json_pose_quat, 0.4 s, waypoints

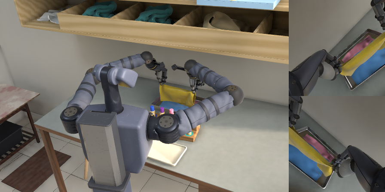R 580 -264 164, -5 2 -100, 98 -18 -5, 0, tips 16 34 123, 24 45 124, 6 42 123, -10 43 56, -22 41 51. L 650 -56 163, -5 2 -100, -89 46 6, 0, tips 19 -39 123, 26 -50 125, 5 -39 121, -10 -43 56, -22 -42 51. Base. Camera -1021 -513 1128, 81 28 -52, 27 -96 -10
{"right": {"position": [0.580, -0.264, 0.164], "rotation": [0.024, -0.768, -0.640, 0.013], "gripper": 0.000, "thumb": [0.016, 0.034, 0.123], "index": [0.024, 0.045, 0.124], "middle": [0.006, 0.042, 0.123], "ring": [-0.010, 0.043, 0.056], "little": [-0.022, 0.041, 0.051]}, "left": {"position": [0.650, -0.056, 0.163], "rotation": [0.018, 0.520, -0.854, -0.021], "gripper": 0.000, "thumb": [0.019, -0.039, 0.123], "index": [0.026, -0.050, 0.125], "middle": [0.005, -0.039, 0.121], "ring": [-0.010, -0.043, 0.056], "little": [-0.022, -0.042, 0.051]}, "base": [0.000, 0.000, 0.000]}

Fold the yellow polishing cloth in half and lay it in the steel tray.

{"right": {"position": [0.578, -0.263, 0.156], "rotation": [0.028, -0.768, -0.639, 0.018], "thumb": [0.020, 0.069, 0.106], "index": [0.017, 0.029, 0.116], "middle": [0.004, 0.030, 0.114], "little": [-0.021, 0.041, 0.051]}, "left": {"position": [0.648, -0.055, 0.155], "rotation": [0.023, 0.520, -0.853, -0.025], "thumb": [0.020, -0.071, 0.106], "index": [0.019, -0.034, 0.117], "middle": [0.004, -0.029, 0.114], "ring": [-0.010, -0.044, 0.055], "little": [-0.021, -0.041, 0.051]}}
